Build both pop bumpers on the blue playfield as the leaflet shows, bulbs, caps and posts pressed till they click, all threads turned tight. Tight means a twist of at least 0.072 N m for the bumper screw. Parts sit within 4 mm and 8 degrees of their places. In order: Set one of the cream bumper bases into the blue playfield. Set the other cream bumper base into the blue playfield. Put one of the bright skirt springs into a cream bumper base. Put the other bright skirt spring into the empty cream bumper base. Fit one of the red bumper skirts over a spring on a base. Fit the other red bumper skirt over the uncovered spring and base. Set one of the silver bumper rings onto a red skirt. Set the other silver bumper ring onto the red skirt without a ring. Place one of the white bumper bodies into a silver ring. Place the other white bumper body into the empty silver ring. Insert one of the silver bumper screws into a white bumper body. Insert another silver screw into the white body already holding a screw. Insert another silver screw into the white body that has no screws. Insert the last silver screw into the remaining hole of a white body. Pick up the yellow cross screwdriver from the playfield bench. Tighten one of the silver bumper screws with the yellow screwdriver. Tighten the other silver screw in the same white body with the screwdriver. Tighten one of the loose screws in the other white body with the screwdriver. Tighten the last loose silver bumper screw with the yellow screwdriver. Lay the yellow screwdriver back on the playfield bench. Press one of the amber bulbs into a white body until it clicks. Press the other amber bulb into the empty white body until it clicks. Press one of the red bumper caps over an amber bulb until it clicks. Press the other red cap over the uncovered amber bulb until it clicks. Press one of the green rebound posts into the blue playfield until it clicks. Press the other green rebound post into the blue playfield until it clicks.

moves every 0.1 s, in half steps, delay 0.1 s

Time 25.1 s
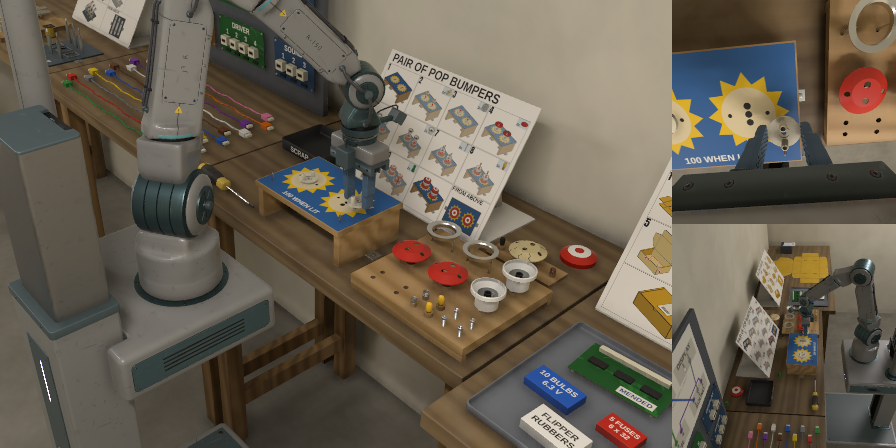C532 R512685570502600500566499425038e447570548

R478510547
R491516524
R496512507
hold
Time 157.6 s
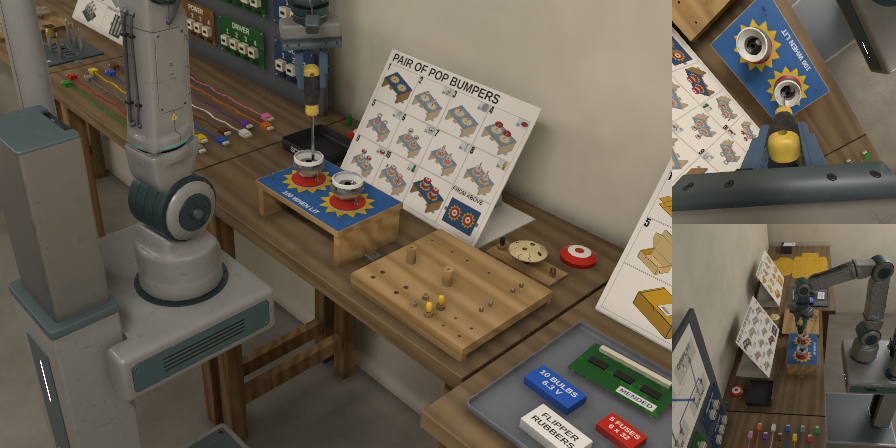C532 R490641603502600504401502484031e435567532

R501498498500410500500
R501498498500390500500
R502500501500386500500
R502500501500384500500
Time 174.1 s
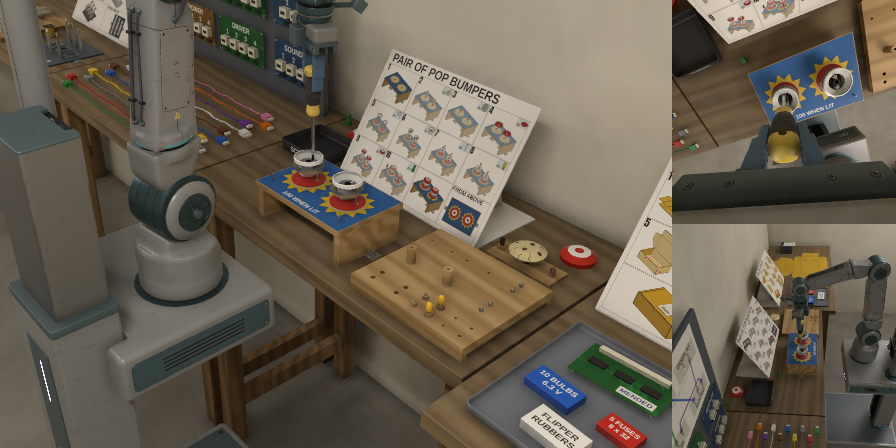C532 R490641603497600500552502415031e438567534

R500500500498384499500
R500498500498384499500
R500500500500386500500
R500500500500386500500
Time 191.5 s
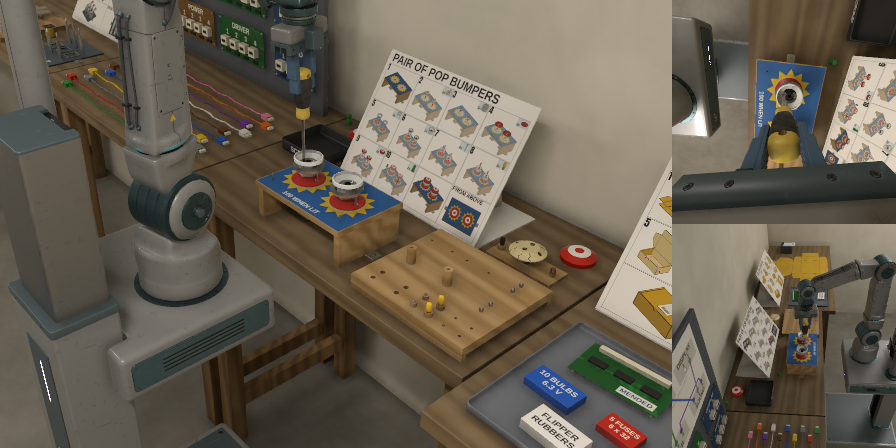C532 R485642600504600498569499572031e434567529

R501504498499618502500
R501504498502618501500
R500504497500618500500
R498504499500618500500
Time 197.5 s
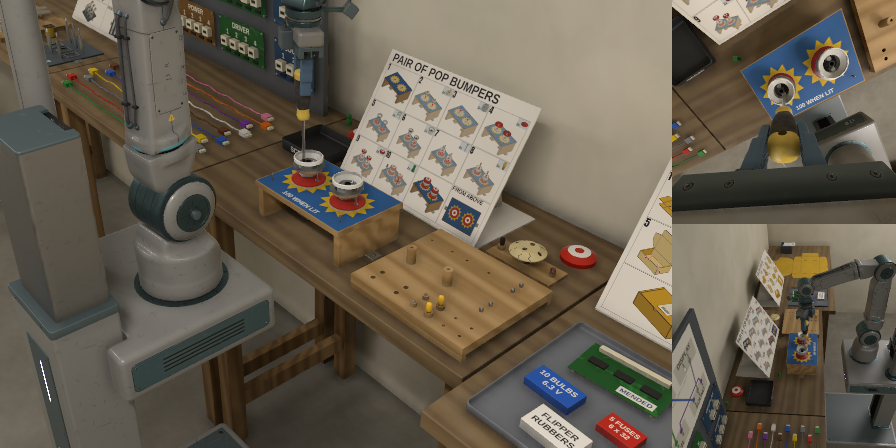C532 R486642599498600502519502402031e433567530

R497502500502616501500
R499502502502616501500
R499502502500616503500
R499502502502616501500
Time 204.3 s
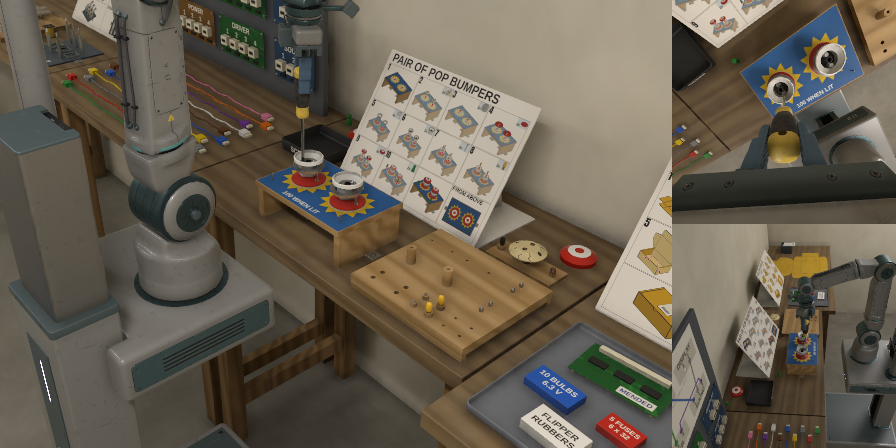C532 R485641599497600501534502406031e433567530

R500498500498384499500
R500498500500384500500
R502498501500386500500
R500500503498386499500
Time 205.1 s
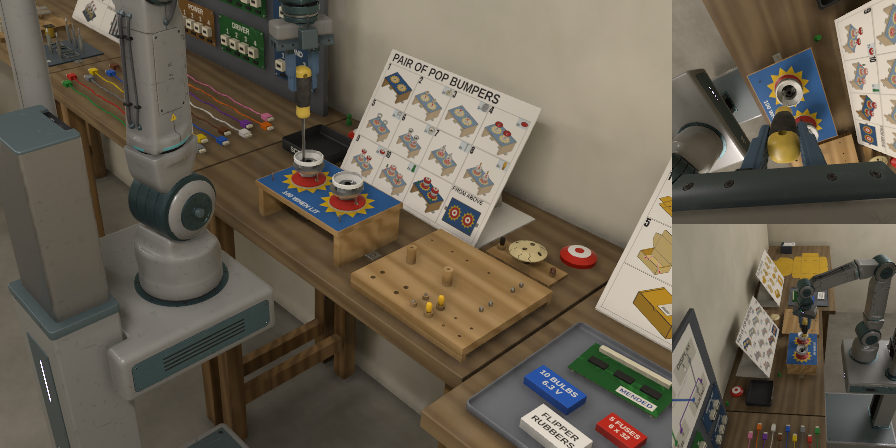C532 R486641600503600497587499550031e434567530

R499498502499384502500
R498498499498386499500
R498500499498386499500
R498502499500392500500
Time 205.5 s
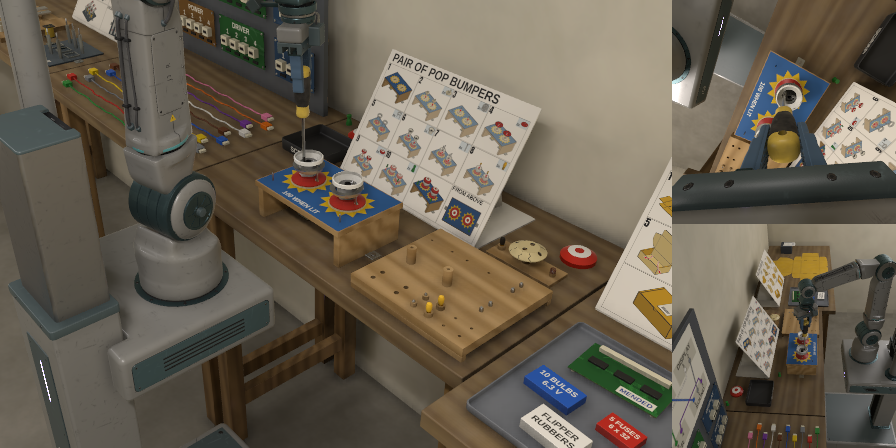C532 R485641600505600499518500598031e433567528

R500506500500432500500
R500508500500476500500
R500506500
hold
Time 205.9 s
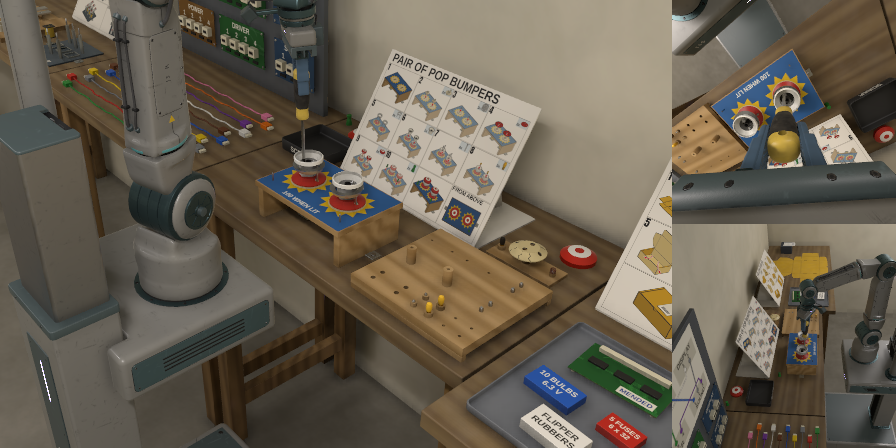C532 R485642600506600501477500597031e433567527

hold
R501502498500548500500
R501502498500596500500
R503502500500614500500
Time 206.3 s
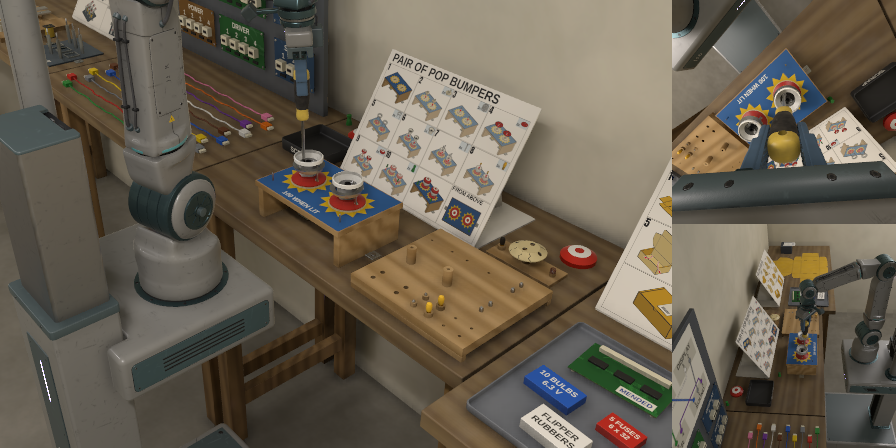C532 R485642600505600500501499600031e433567527

R503502500499616502500
R501502498499618502500
R500502497500616500500
R500502497500616500500
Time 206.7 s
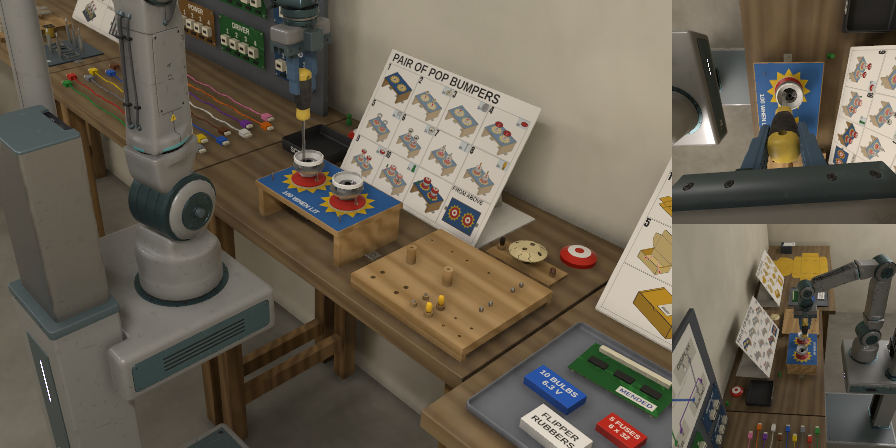C532 R486642600503600498570499571031e434567530

R500502497499616502500
R501502498499616502500
R500502497499616502500
R500502497499616502500
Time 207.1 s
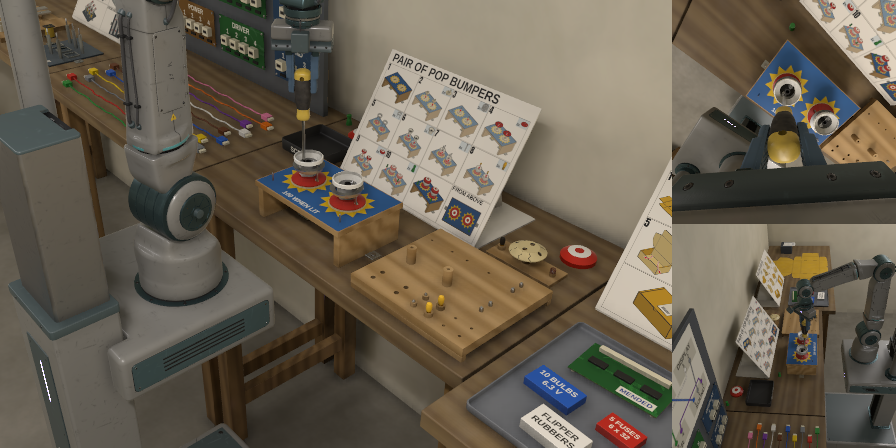C532 R486642599500600498598500482031e434567530

R498502499499614502500
R498502499499614502500
R497502497502616501500
R497502497502616501500
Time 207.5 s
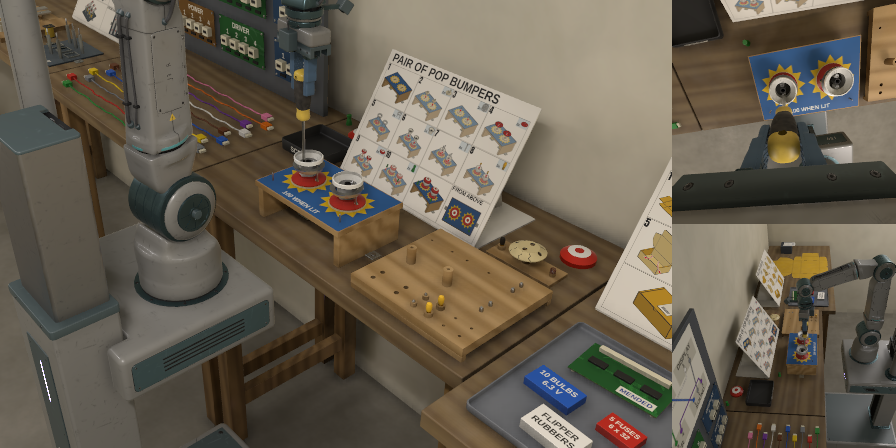C532 R486642599498600500550502413031e434567530

R497502500500612503500
R500500500500486500500
hold
hold
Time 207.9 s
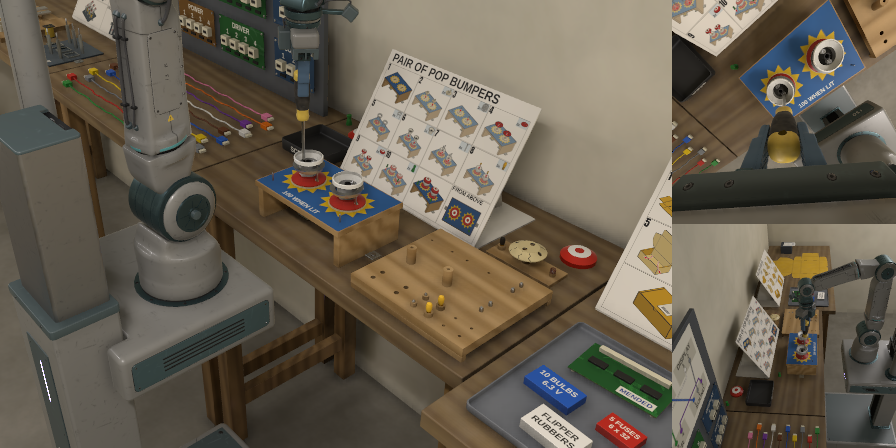C532 R485642599498600502524503403031e432567529

hold
hold
R502488501499502502500
R502476501499504502500
R504464498500494500500
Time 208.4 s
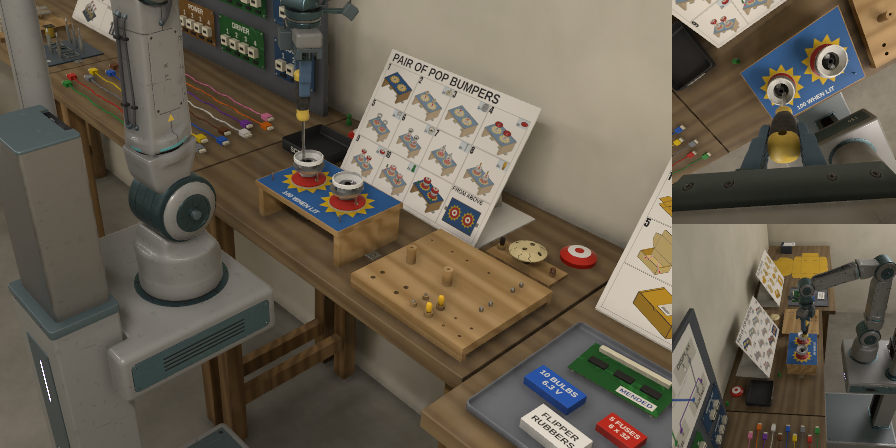C532 R485641599498600502525502403031e433567529

R508464494500476500500
R519476487500442500500
R528492482498412499500
R532498477498400499500
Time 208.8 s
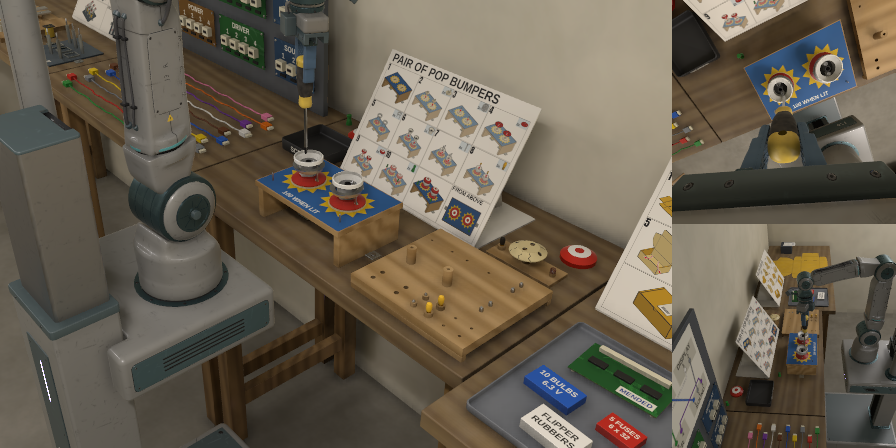C532 R488635598497600501545502411031e433567529

R532498477498396499500
R532500477498396499500
R532500477498396499500
R532500477500396500500
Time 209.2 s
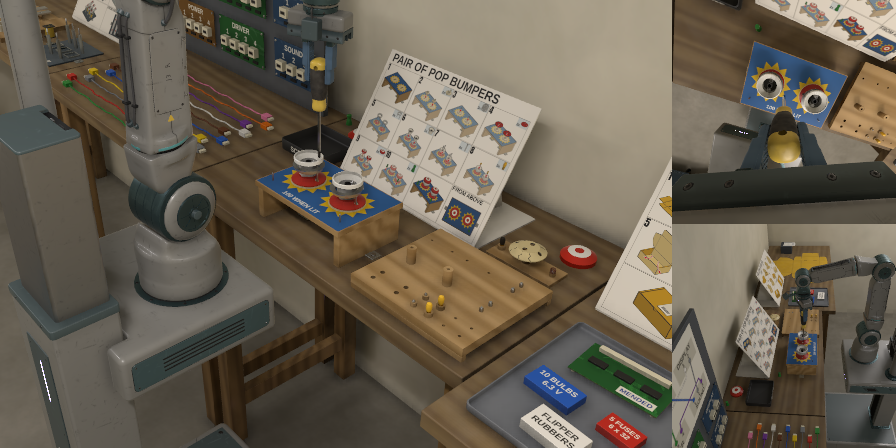C532 R495635593499600498594500467031e435567530

R531500476498396499500
R531500476498396499500
R529498478498396499500
R532498477498396499500
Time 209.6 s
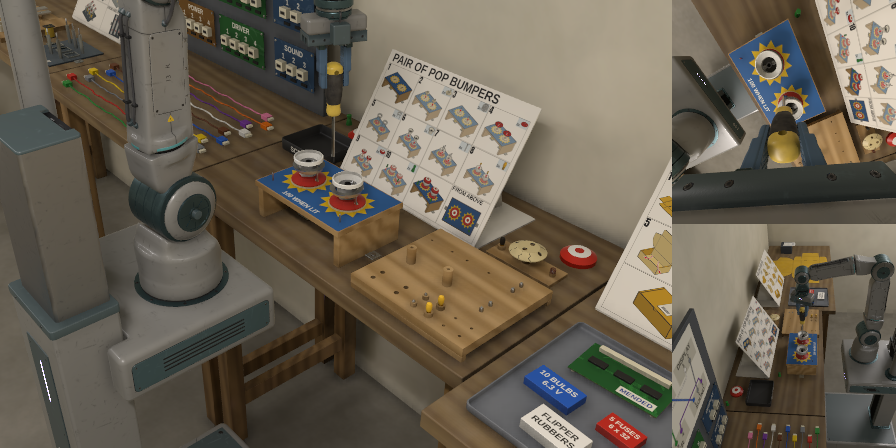C532 R501635588502600497590499543031e435567530

R531500479498398499500
R527504481500406500500
R523510482500420500500
R513520490500452500500
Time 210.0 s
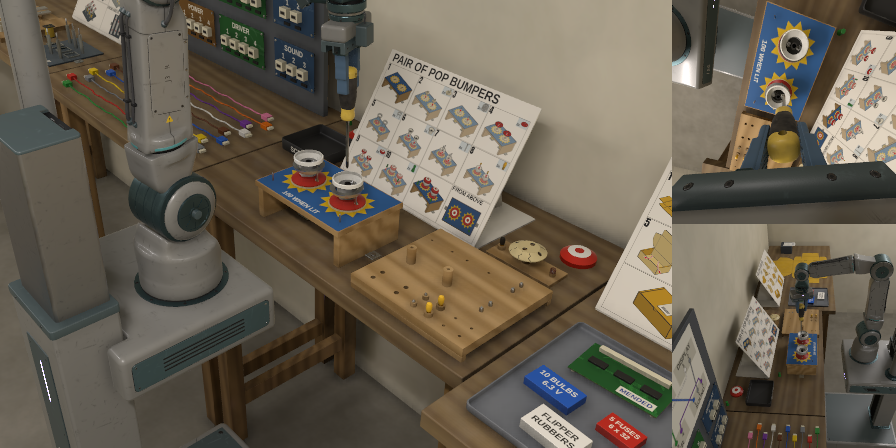C532 R508635583505600498537500593031e436567529

R505528497
R500520500
hold
hold
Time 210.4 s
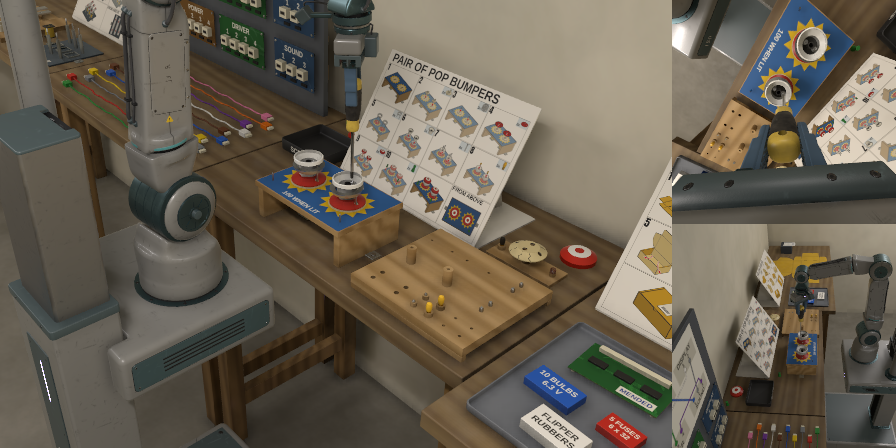C532 R510640582505600499517500599031e437567530

hold
R501502498
R503504497498502499500
R503508497498504499500
R501510498500512500500
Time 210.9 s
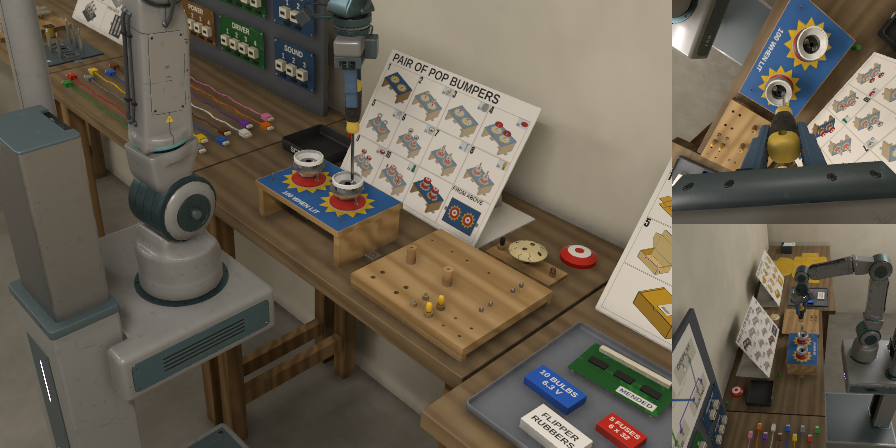C532 R510640581505600499517500598031e437567530

R500506500500550500500
R503502500500590500500
R501504498500610500500
R501504498500614500500
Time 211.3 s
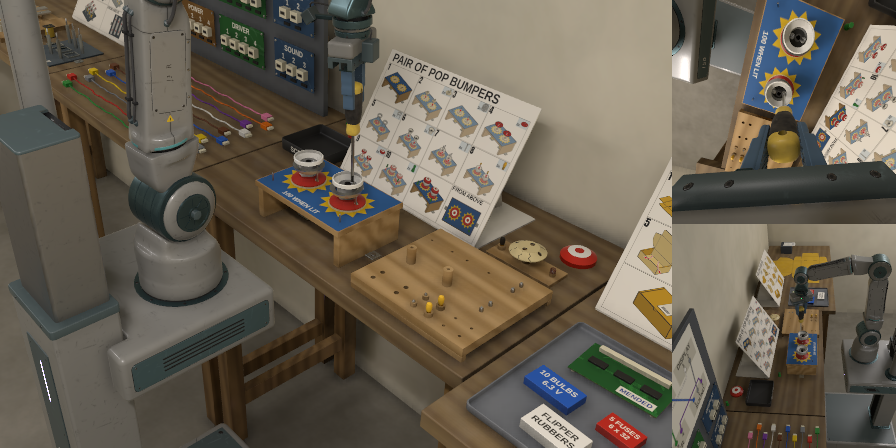C532 R510641581504600497551500586031e438567531

R501502498500614500500
R501500498502614501500
R500500497502614501500
R498500499500614500500
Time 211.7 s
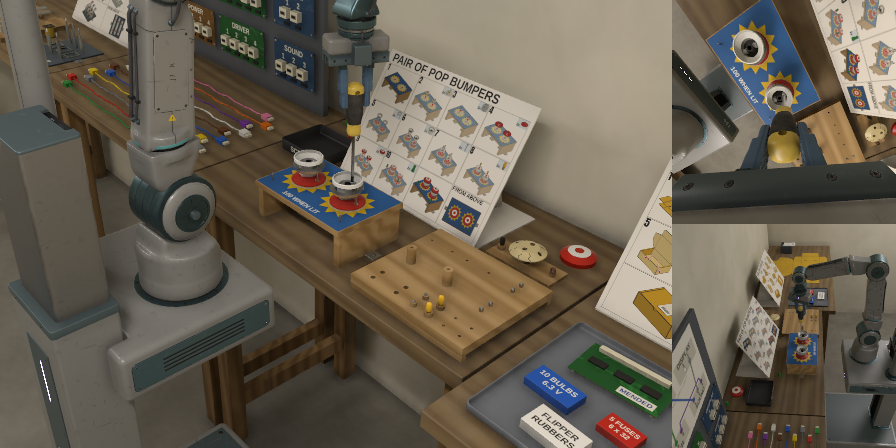C532 R510641581501600496598500518031e439567532

R498500499500612500500
R498500499502612501500
R498500499502612501500
R498500499502614501500
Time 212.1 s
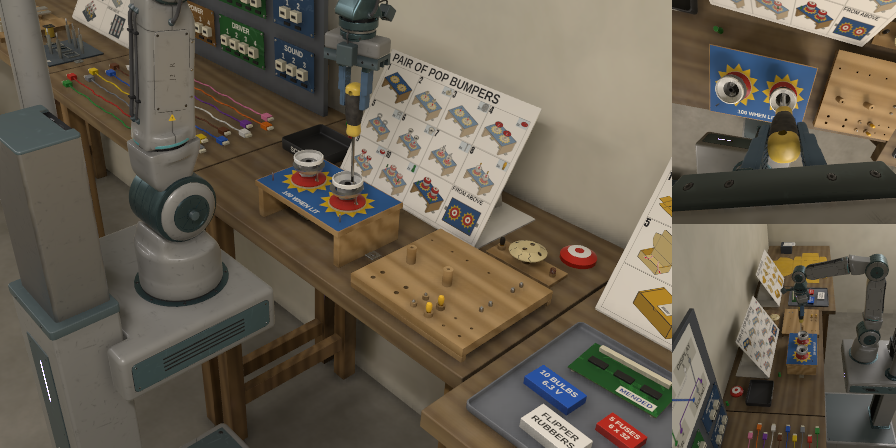C532 R510641581498600498578500438031e439567532

R499502502502614501500
R499502502502612501500
R499502502502612501500
R499502502502612501500
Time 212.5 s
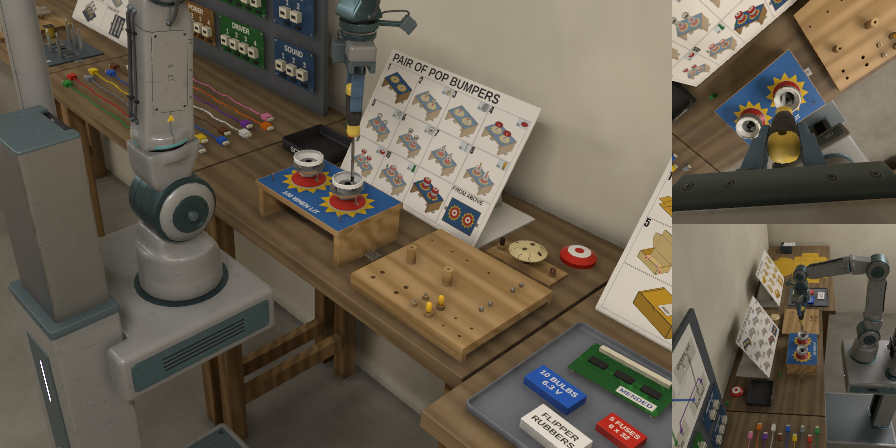C532 R510641581498600501505502400031e439567532

R499502502502612501500
R499502502502614501500
R499502502502614501500
R499502502503612500500
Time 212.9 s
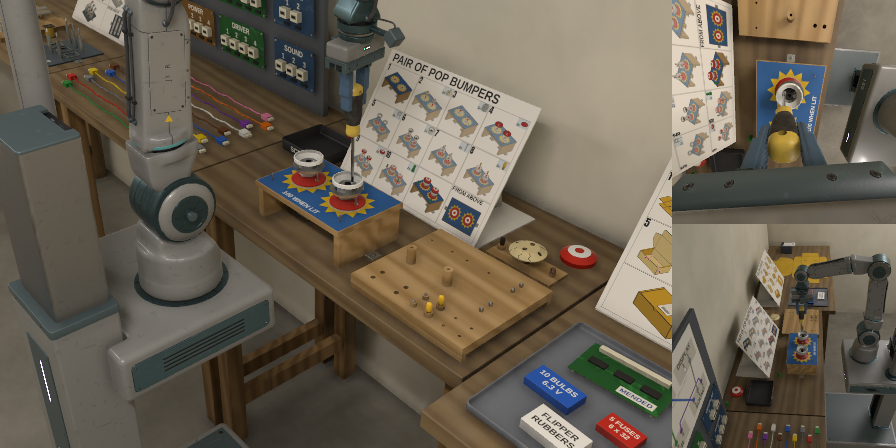C532 R510641581499600504428502430031e437567531

R499502502503612500500
R500500503500606500500
R500496503500566500500
R500490500502516501500
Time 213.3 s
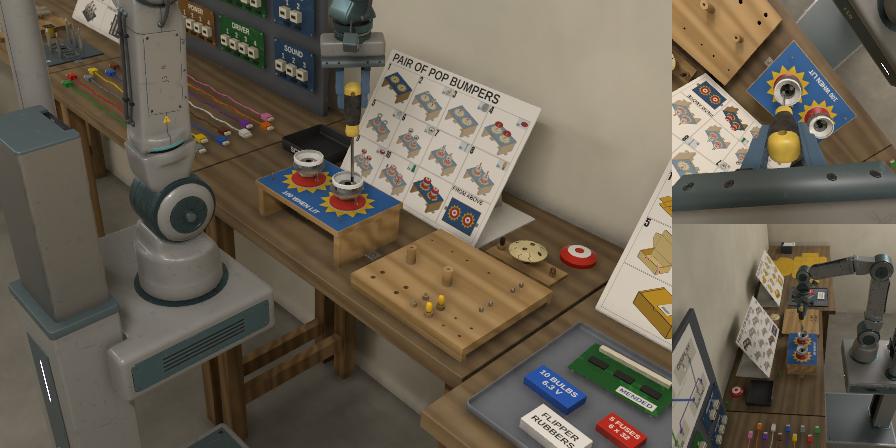C532 R510641581503600504400503505031e435567530

R501490498503456500500
R501496498500408500500
R500500500498388499500
R501500498498386499500
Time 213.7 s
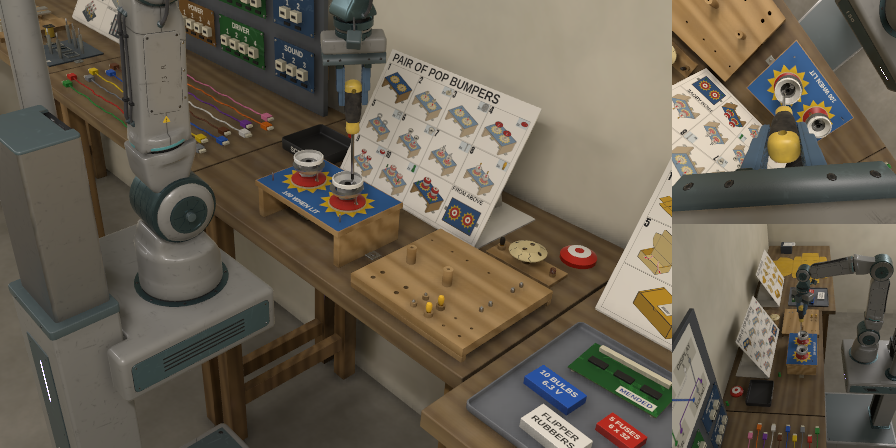C532 R510640581502600505402503481031e436567530

R501500498500386500500
R501500498500384500500
R501498498498384499500
R500498500498384499500
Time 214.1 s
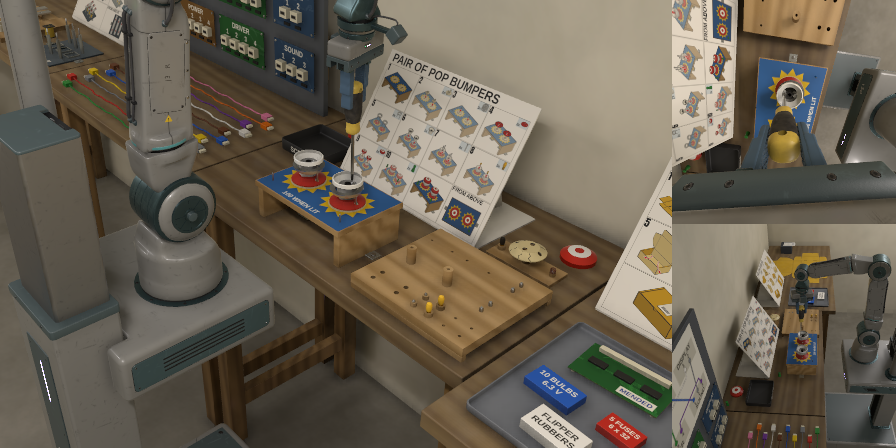C532 R510640581498600504451503413031e437567531

R500500500497384500500
R503500500497386500500
R503500500500386500500
R502498501500384500500
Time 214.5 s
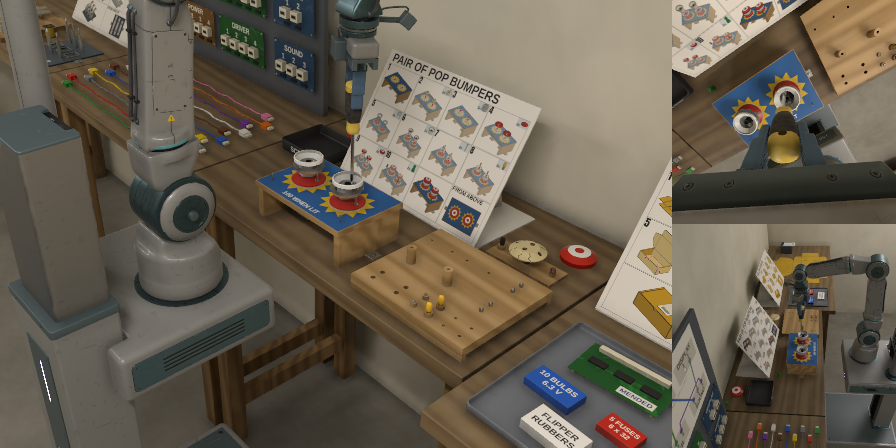C532 R510640581497600500535501406031e439567532

R500498500500384500500
R500500500500384500500
R500500500498384499500
R502500501498384499500
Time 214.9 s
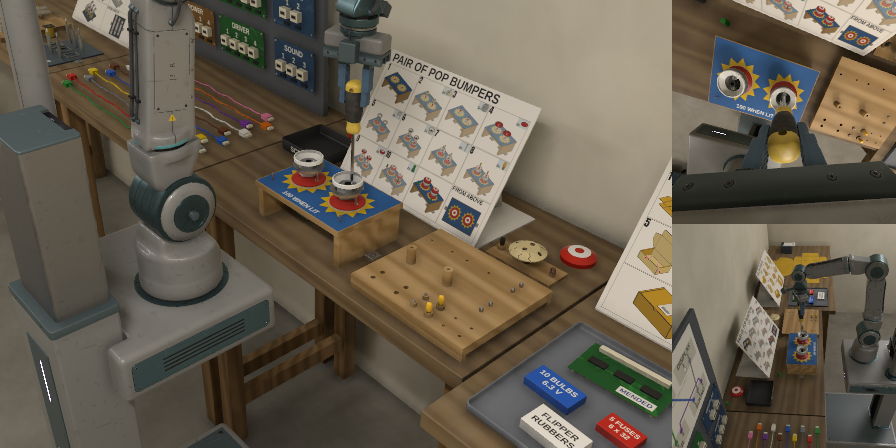C532 R510640581498600498590501456031e439567532

R500500503500386500500
R499500502500386500500
R500498500498384499500
R500498500498384499500
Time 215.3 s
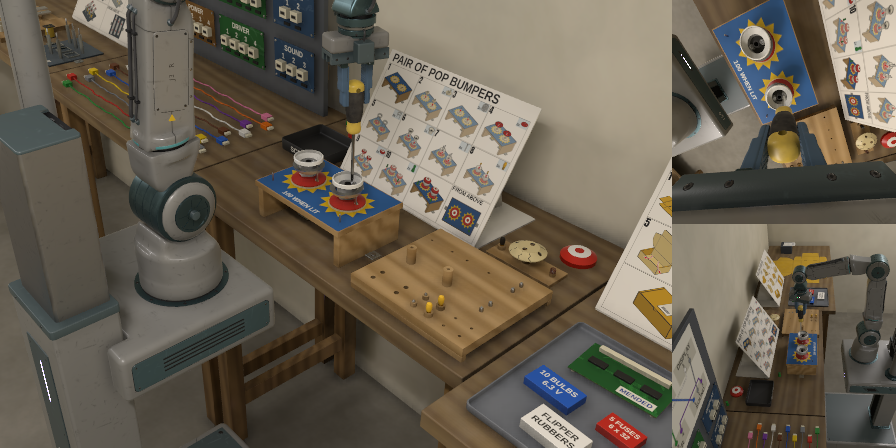C532 R510640581502600496587500550031e438567532

R499500502500384500500
R497502500500392500500
R498504499500432500500
R500508500
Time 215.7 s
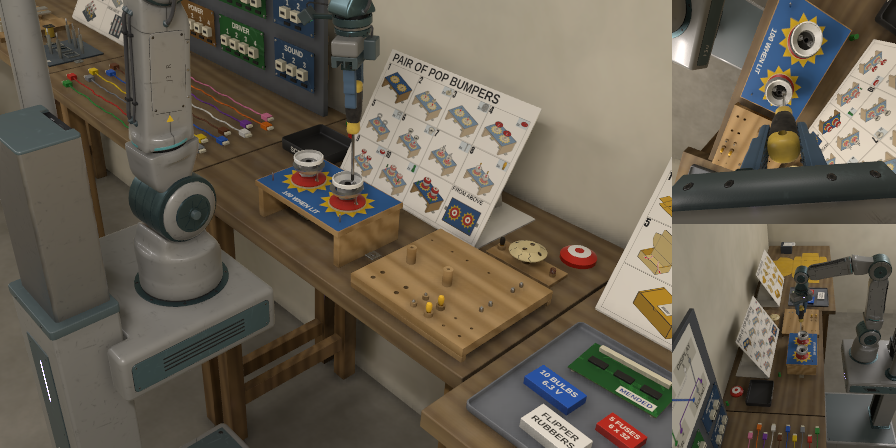C532 R510640581505600498520501598031e437567530

R502508501
R500504500500500500500
hold
hold
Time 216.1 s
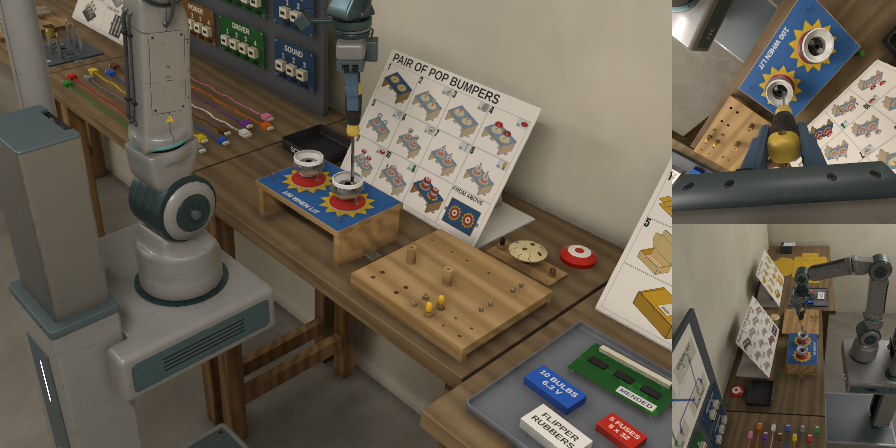C532 R510641581505600499509501600031e437567530

R501502498500548500500
R501504498500596500500
R501504498500614500500
R501504498500616500500
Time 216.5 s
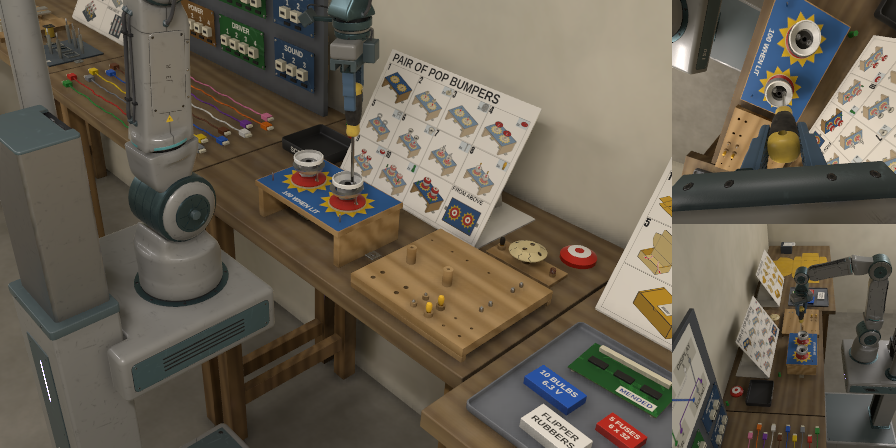C532 R510641581505600498542500591031e437567531

R501504498500616500500
R501504498499618502500
R501504498499618502500
R501502498500616500500
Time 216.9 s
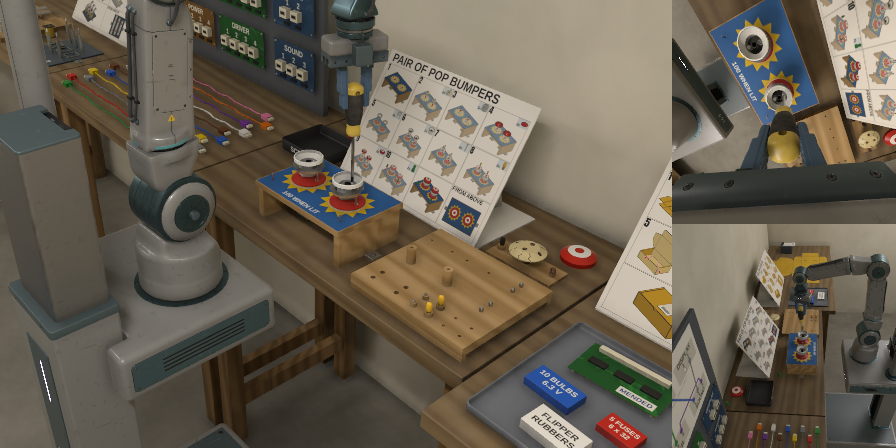C532 R510641581501600496596500526031e439567532

R498502499500616500500
R498504499502618501500
R498504499502618501500
R498504499502616501500
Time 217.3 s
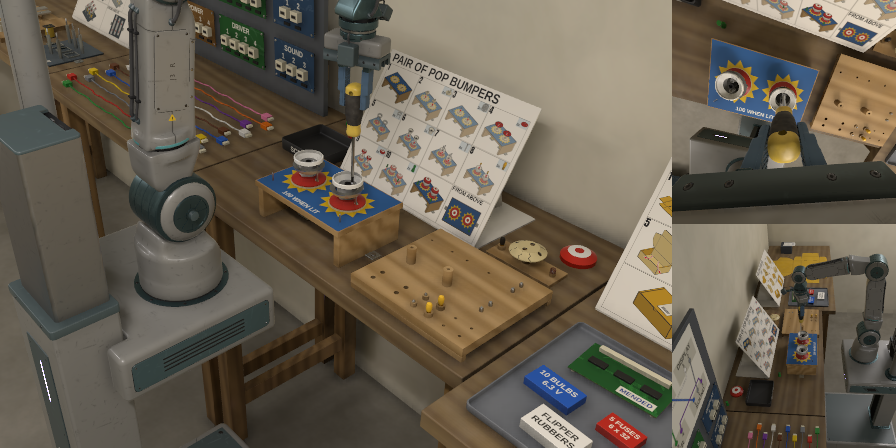C532 R510642581498600498582500443031e439567533

R498504499502616501500
R499504502502616501500
R499504502502616501500
R499504502502616501500
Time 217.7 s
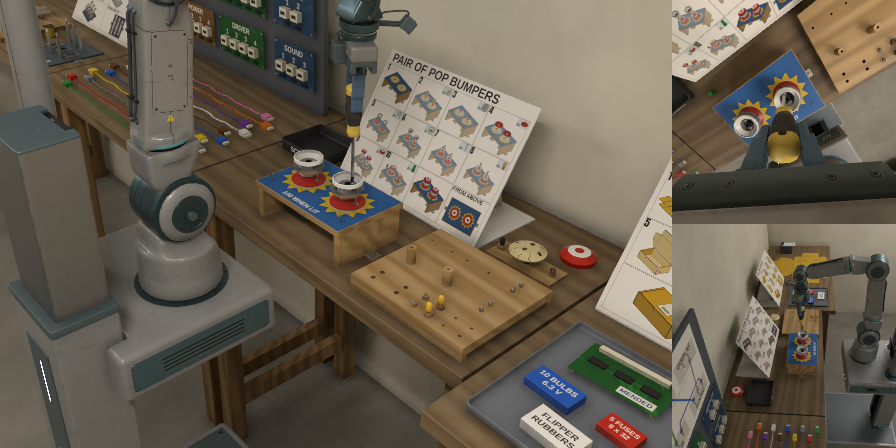C532 R510642580497600502510502400031e439567532

R499504502502616501500
R499504502502618501500
R499504502500618500500
R499504502500616500500
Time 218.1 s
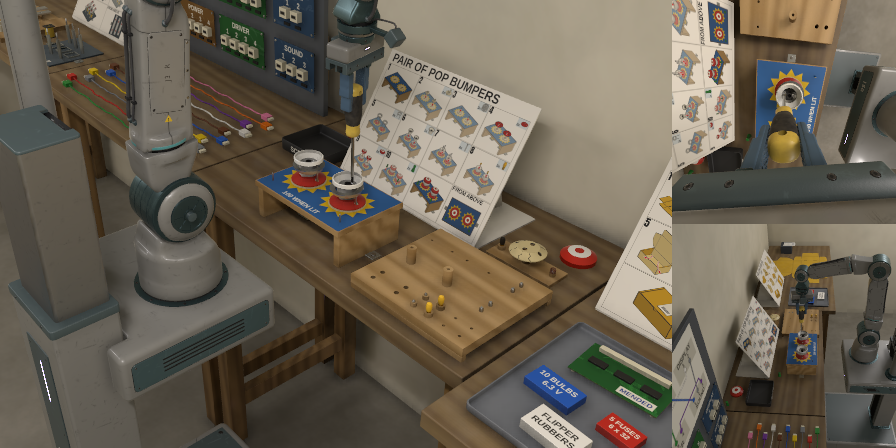C532 R510642580499600504430503429031e437567530

R499504502500616500500
R502502501502608501500
R500498500500568500500
R500492500500518500500
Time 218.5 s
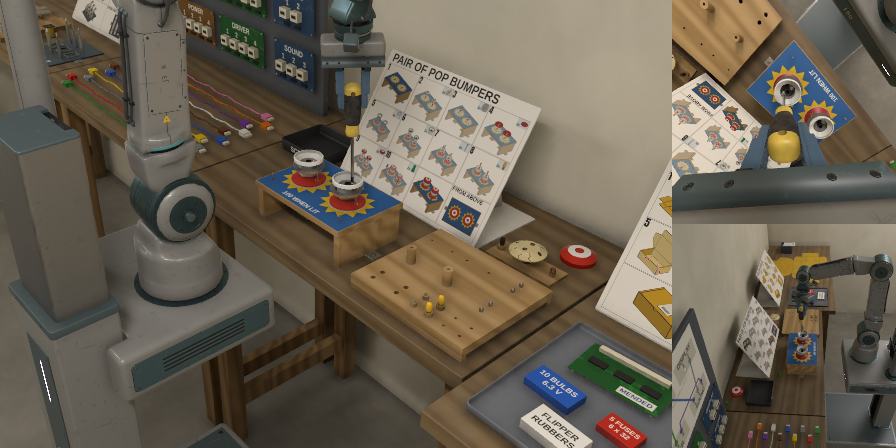C532 R510642581503600505400503505031e435567530

R500492500500456500500
R501496498500408500500
R501500498500388500500
R500500500500386500500
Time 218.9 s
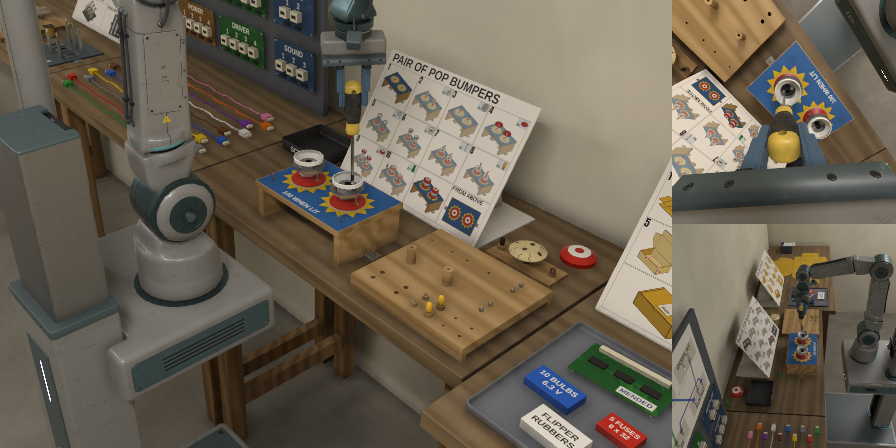C532 R510641581502600505402503481031e436567530

R500500500500386500500
R501500498498384499500
R501498498498384499500
R501498498500384500500
